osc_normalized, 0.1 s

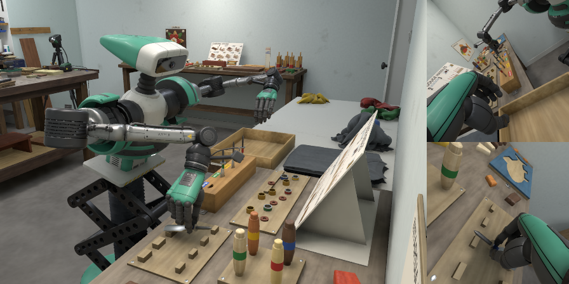R 495 -368 44, 0 0 -100, 0 -100 0, 0, tips 15 37 124, 16 55 126, 7 44 71, -10 40 63, -21 39 57. L 427 291 149, 3 -34 -94, -8 94 -34, 34, tips 15 -22 125, 21 -71 125, 4 -71 126, -12 -72 122, -27 -74 109. Base. Camera 901 -1038 524, -43 84 -32, 89 45 0

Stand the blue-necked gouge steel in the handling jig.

[-0.025, -0.001, 0.058, 0.000, 0.000, 0.000, 1.00, 0.000, 0.000, 0.000, 0.000, 0.000, 0.000, 0.000, 0.000, 0.000, 0.000, 0.000, 0.000, 0.000, 0.000, 0.000, 0.000, 0.000, 0.000, 0.000, 0.000, 0.000, 0.29, 0.000, 0.000, 0.000, 0.000, 0.000, 0.000, 0.000, 0.000, 0.000, 0.000, 0.000, 0.000, 0.000, 0.000, 0.000, 0.000, 0.000, 0.000]
